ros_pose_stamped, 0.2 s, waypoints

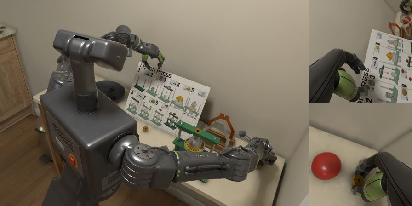R 691 -345 17, 0 0 -100, 99 -17 0, 22, tips 16 28 125, 24 65 126, 7 64 126, -10 40 62, -21 40 56. L 522 238 334, 31 2 -95, -73 64 -23, 34, tips 14 -22 124, 24 -71 125, 6 -71 125, -10 -40 66, -22 -39 60. Base. Camera -259 -548 977, 56 55 -62, 73 -68 7
right_pose: {position: {x: 0.6912, y: -0.3448, z: 0.0166}, orientation: {x: -0.764, y: -0.645, z: 0.001, w: 0.001}}
right_gripper: {position: 0.0215}
right_thumb: {thumb_x: 0.0156, thumb_y: 0.0278, thumb_z: 0.1246}
right_index: {index_x: 0.0238, index_y: 0.0646, index_z: 0.1256}
right_middle: {middle_x: 0.0065, middle_y: 0.0641, middle_z: 0.1257}
right_ring: {ring_x: -0.0097, ring_y: 0.0400, ring_z: 0.0623}
right_little: {little_x: -0.0209, little_y: 0.0398, little_z: 0.0562}
left_pose: {position: {x: 0.5222, y: 0.2385, z: 0.3336}, orientation: {x: -0.418, y: 0.895, z: -0.060, w: 0.147}}
left_gripper: {position: 0.0341}
left_thumb: {thumb_x: 0.0145, thumb_y: -0.0221, thumb_z: 0.1242}
left_index: {index_x: 0.0237, index_y: -0.0714, index_z: 0.1250}
left_middle: {middle_x: 0.0060, middle_y: -0.0711, middle_z: 0.1251}
left_ring: {ring_x: -0.0096, ring_y: -0.0399, ring_z: 0.0657}
left_little: {little_x: -0.0215, little_y: -0.0388, little_z: 0.0596}
base: {forward: 0.0000, left: 0.0000, turn_left: 0.000}

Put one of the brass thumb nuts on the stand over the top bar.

right_pose: {position: {x: 0.6913, y: -0.3448, z: 0.0165}, orientation: {x: -0.764, y: -0.645, z: 0.001, w: 0.001}}
right_gripper: {position: 0.0064}
right_thumb: {thumb_x: 0.0162, thumb_y: 0.0403, thumb_z: 0.1216}
right_index: {index_x: 0.0228, index_y: 0.0598, index_z: 0.1245}
right_middle: {middle_x: 0.0063, middle_y: 0.0577, middle_z: 0.1235}
right_ring: {ring_x: -0.0097, ring_y: 0.0400, ring_z: 0.0593}
right_little: {little_x: -0.0207, little_y: 0.0398, little_z: 0.0550}
left_pose: {position: {x: 0.5221, y: 0.2383, z: 0.3337}, orientation: {x: -0.418, y: 0.895, z: -0.060, w: 0.147}}
left_gripper: {position: 0.0344}
left_thumb: {thumb_x: 0.0146, thumb_y: -0.0214, thumb_z: 0.1242}
left_index: {index_x: 0.0237, index_y: -0.0719, index_z: 0.1251}
left_middle: {middle_x: 0.0059, middle_y: -0.0710, middle_z: 0.1251}
left_ring: {ring_x: -0.0096, ring_y: -0.0398, ring_z: 0.0656}
left_little: {little_x: -0.0211, little_y: -0.0393, little_z: 0.0593}
